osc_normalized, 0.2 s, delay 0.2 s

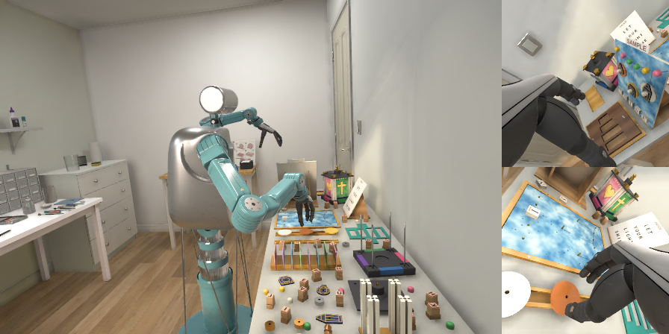R 419 -162 59, 0 0 -100, 64 77 0, 46, tips 15 16 125, 21 77 125, 4 78 125. L 360 400 334, 0 0 -100, -99 17 0, 96, tips 15 12 123, 21 -106 124, 4 -106 125. Base. Camera 157 -1327 507, 4 98 -17, 99 -6 -8

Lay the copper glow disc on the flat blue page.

[0.000, 0.002, -0.003, 0.000, 0.000, 0.000, -0.50, 0.000, 0.000, 0.000, 0.000, 0.000, 0.000, 0.000, 0.000, 0.000, 0.000, 0.000, 0.000, 0.000, 0.000, 0.000, -1.00, 0.000, 0.000, 0.000, 0.000, 0.000, 0.000, 0.000, 0.000, 0.000, 0.000, 0.000, 0.000]
